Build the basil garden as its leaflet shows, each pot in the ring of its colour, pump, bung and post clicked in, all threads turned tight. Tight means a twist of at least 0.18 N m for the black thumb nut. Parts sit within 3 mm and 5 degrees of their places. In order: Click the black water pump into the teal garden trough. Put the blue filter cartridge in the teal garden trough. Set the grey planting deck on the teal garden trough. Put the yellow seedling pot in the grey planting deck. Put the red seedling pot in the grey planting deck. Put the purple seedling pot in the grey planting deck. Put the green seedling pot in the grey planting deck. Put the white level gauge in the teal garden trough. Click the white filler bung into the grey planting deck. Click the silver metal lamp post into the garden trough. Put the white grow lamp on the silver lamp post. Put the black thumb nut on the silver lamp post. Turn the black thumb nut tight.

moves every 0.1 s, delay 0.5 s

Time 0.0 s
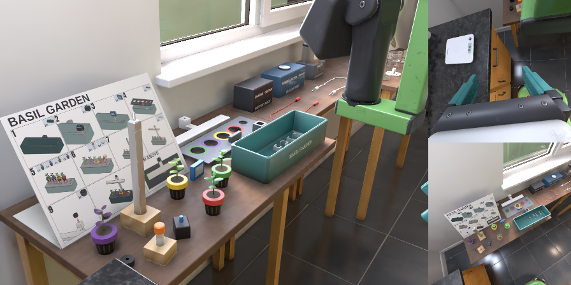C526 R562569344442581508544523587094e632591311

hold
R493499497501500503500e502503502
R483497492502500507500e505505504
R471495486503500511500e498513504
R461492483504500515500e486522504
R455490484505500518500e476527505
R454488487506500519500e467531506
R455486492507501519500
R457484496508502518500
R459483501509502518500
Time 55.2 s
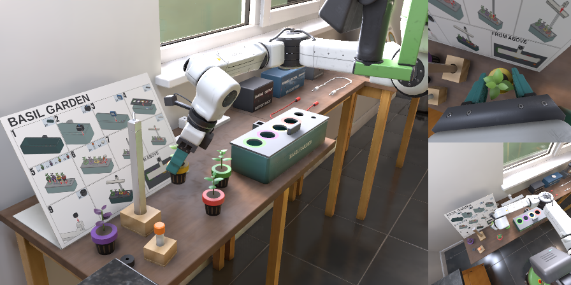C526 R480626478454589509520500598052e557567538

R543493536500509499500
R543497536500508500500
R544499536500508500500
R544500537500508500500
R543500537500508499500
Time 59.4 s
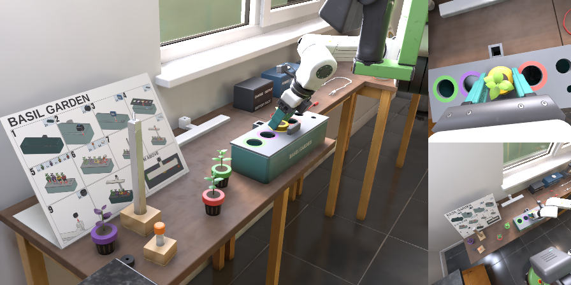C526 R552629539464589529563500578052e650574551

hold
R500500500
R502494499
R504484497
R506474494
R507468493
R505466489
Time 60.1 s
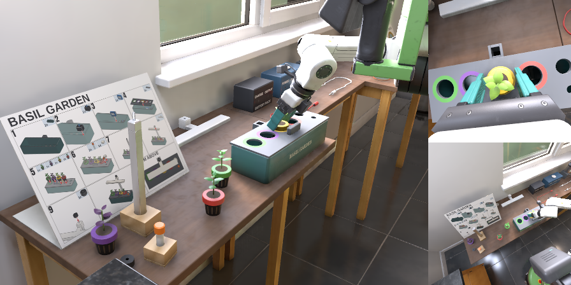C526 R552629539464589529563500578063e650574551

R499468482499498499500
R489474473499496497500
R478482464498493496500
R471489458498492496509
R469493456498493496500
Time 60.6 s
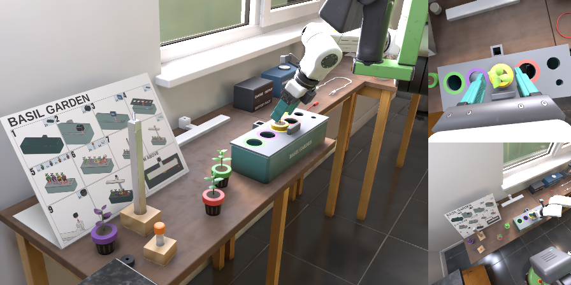C526 R554617536464589529563500578063e652566551

R468496455498492496500
R468497455498491495500
R469499456497491495500
R469500455497491495500
R469502455497491495500
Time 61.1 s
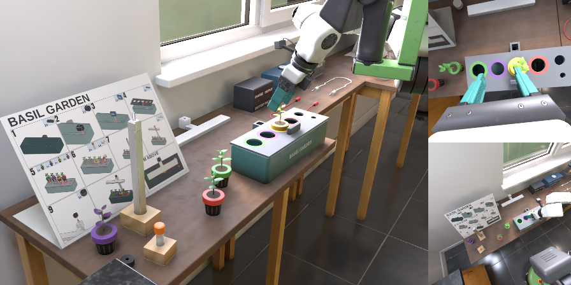C526 R545607519466591524555499584063e625556558

R469504455498491495500
R469507456498491496500
R470511457497491496500
R471517458497491496500
R473524460498492496500
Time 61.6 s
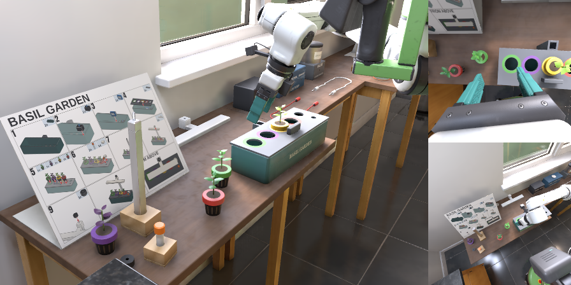C526 R528606495472595515541498591072e588552554

R475528464498492496500
R478530469498492496500
R483528478498494498500
R489525488
R494517495
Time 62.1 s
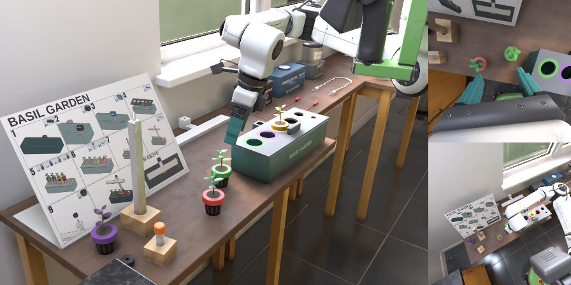C526 R514611475478597507527499596072e565555544

hold
R500501500500500500500
hold
hold
hold
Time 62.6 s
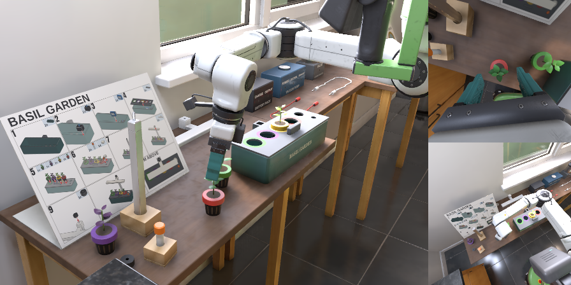C526 R503627460483599502516500599072e550565532

R501501500500498503500
R503502500500496506500
R505503501500493510500
R505504500501491512500
R506505500501490513500
R506505500501490514500
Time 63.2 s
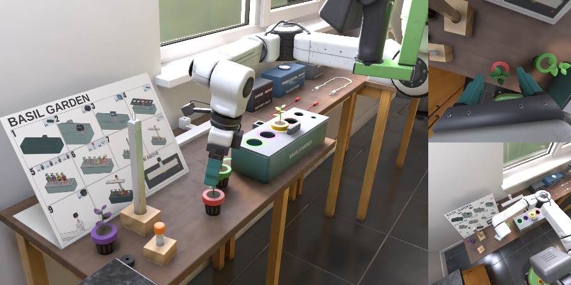C526 R503628460483598502516500599072e551566533

R505505500500491513500
R503505499500492512500
R500508499500494508500
R497512499500497504500
R493516499
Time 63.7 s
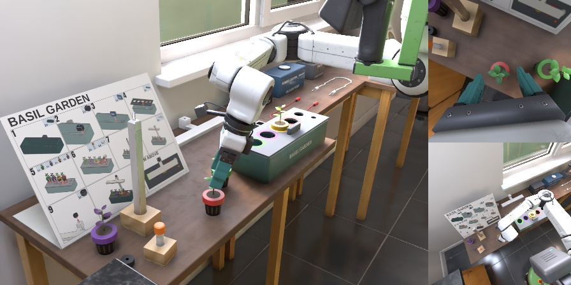C526 R505630460466594500503501600072e555566537

R491517499
R490517500
R492515499
R495509500
hold
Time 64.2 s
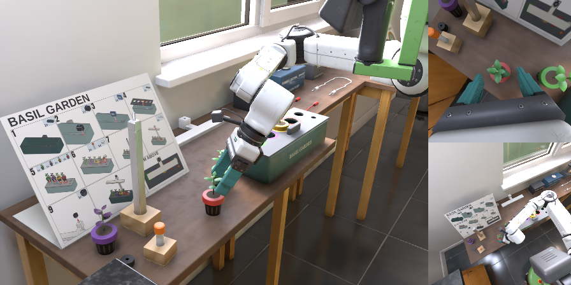C526 R505635460450586495490500600072e561571540

hold
R501499499500500500469
hold
R500500500
hold
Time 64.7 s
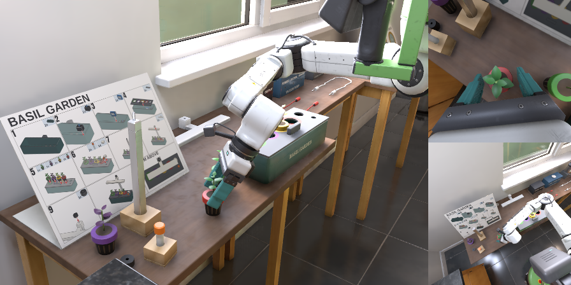C526 R501642460450586495490500600072e559575539

hold
hold
hold
hold
hold
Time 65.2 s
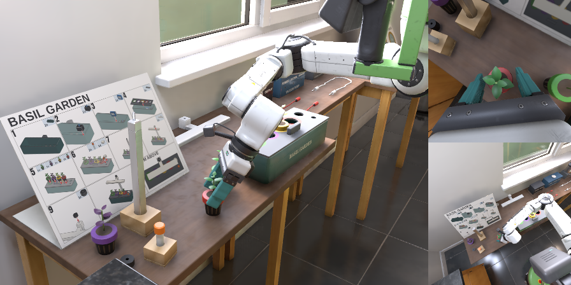C526 R502642460450586495490500600059e559575539

hold
R501488500
R501475502
R503464507
R506459512500499500500
R509454517
R510452520500499500500
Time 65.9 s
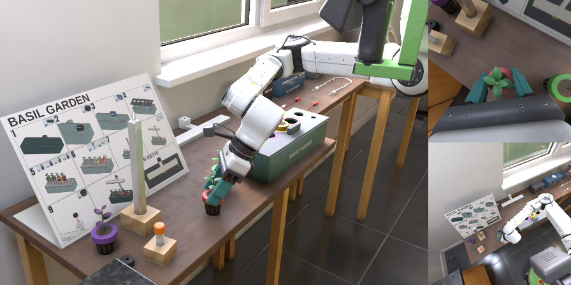C526 R502642460450587495490500600052e559575539

R510450522500498500500
R511450522
R511450522500499500500
R511451523500499500500
R512452525500499500500
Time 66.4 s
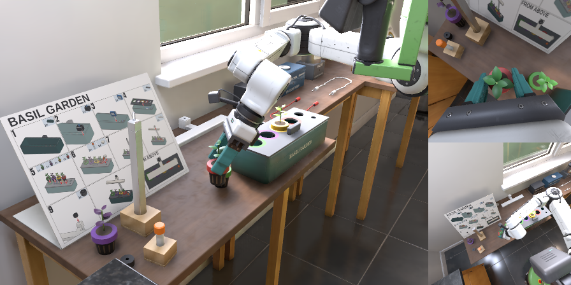C526 R505619467450586494489500599052e567560545

R514454527500498500500
R516457531
R518461534500499500500
R520465537500499500500
R522469540500498500500
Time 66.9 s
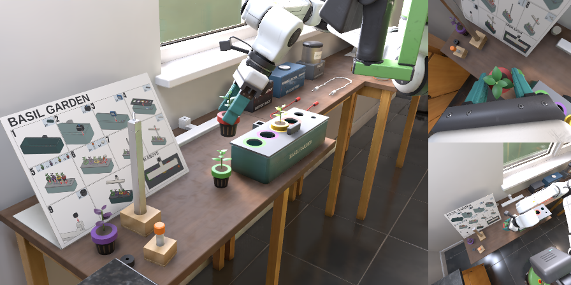C526 R511592479450586493487500599052e585546552

R524474543
R524478544500499500500
R525483545500499499500
R527487546500499499500
R528491547500499500500
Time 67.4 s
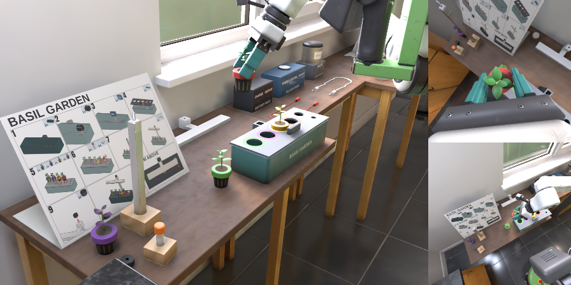C526 R521572497450586491484500599052e609543556

R527494548501498500500
R528498548
R528500547500499500500
R529504547500499500500
R529508546500498500500
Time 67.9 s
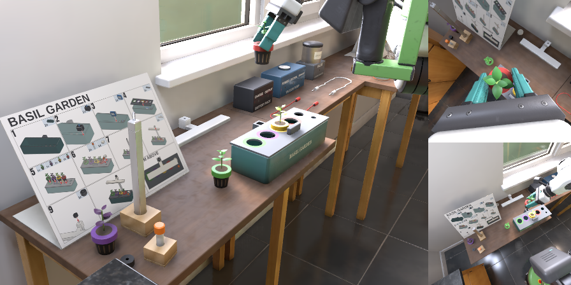C526 R535564522450586490481501598052e631551556

R529516543
R528524537501498499500
R524536526501498499500
R519545513
R512551499500499500500
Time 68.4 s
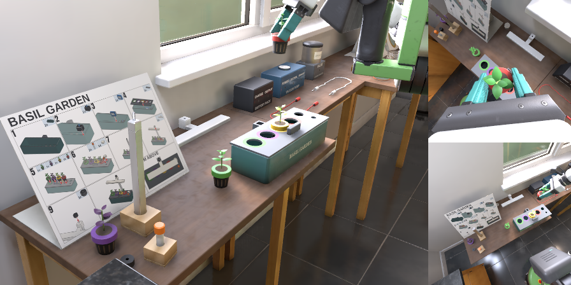C526 R550565547451586488478500598052e647561553

R506552489
R503553484500499500500
R502551483500498500500
R502545486
R502539490
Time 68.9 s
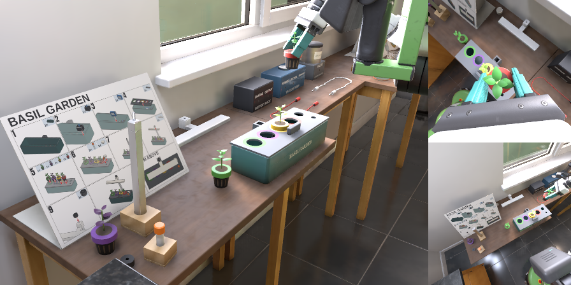C526 R561585558451586487475500597052e657578547

R501531495
R500523498
R500512499
R500504499
hold
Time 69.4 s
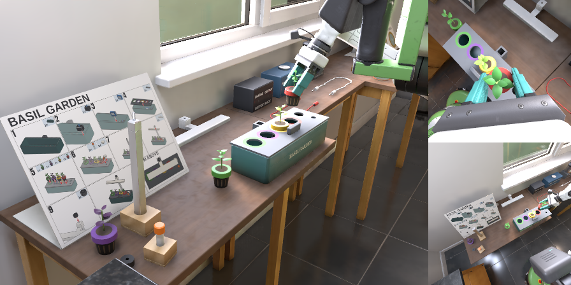C526 R562608551451586487473500596052e661594540

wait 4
R500506500
R500512500
R500514500
R500513500
R500514500
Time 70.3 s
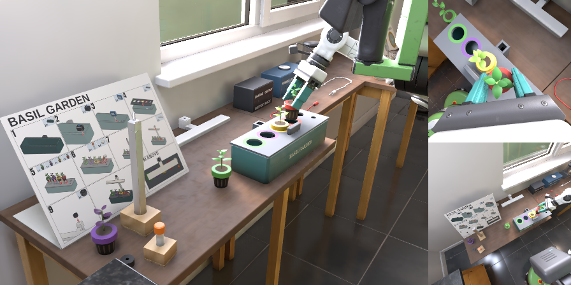C526 R562617550451586486473500596052e662601536

R500514500
R500513499
R500512500
R500507500
R500502500
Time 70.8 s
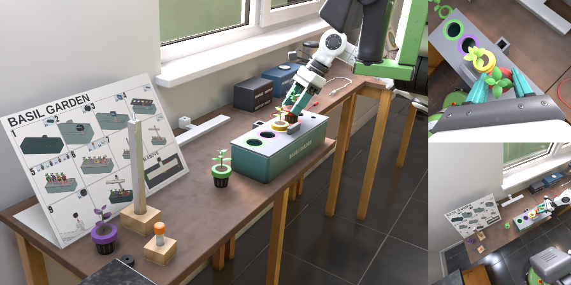C526 R562623550451586486473500596052e663605533

hold
hold
R500500500500500500511
hold
hold
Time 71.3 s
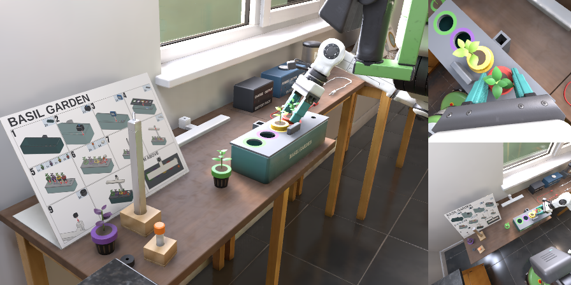C526 R562629550451586486473500596052e663607531

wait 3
R502494500
R506483501
R509473502
R510467503
R506463500
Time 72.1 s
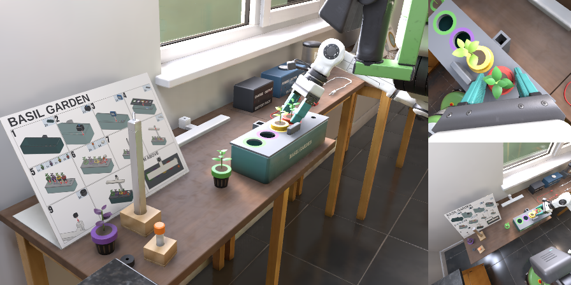C526 R562629550451586486473500596063e663607531

R497462496500501500500e495479514
R484463490500502500500e486479519
R471465484500504500500
R463468480500505501500
R459469477500505501500
